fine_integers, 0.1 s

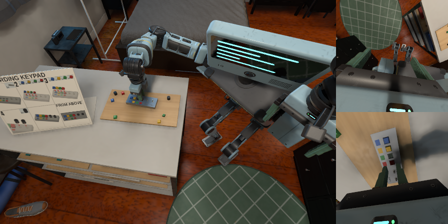R 523 -323 67, 1 0 -100, -74 -67 0, 24. L 355 248 373, 0 0 -100, 0 -100 0, 110. Base. Camera 693 236 766, -27 -47 -84, -83 56 -4
52318,-32278,6740,-28695,12753,-102,2354,35466,24780,37286,31415,0,3,11000,0,0,0

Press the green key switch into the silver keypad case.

51448,-29390,7141,-28642,13030,-8,2354,35456,24798,37279,31413,-4,3,11000,7,11,3
